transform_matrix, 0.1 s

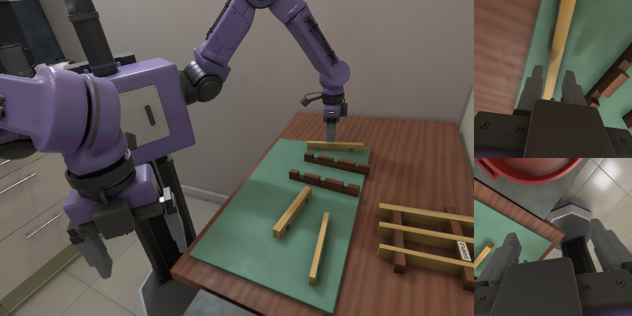R 536 -55 237, 0 1 -100, -21 -98 -1, 94. L 243 606 66, 0 0 -100, 66 -75 0, 28. Base. Camera 835 -24 520, -78 35 -52, 48 87 -14
right matrix: 0.979 -0.205 -0.001 0.536 -0.205 -0.979 0.006 -0.055 -0.002 -0.006 -1.000 0.237; gripper: 0.094
left matrix: 0.751 0.660 -0.004 0.243 0.660 -0.751 -0.001 0.606 -0.003 -0.002 -1.000 0.066; gripper: 0.028
base: 0.000 0.000 0.000

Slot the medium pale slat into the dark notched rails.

right matrix: 0.979 -0.205 -0.001 0.536 -0.205 -0.979 0.006 -0.055 -0.003 -0.005 -1.000 0.237
left matrix: 0.751 0.660 0.000 0.254 0.660 -0.751 0.002 0.614 0.001 -0.001 -1.000 0.039
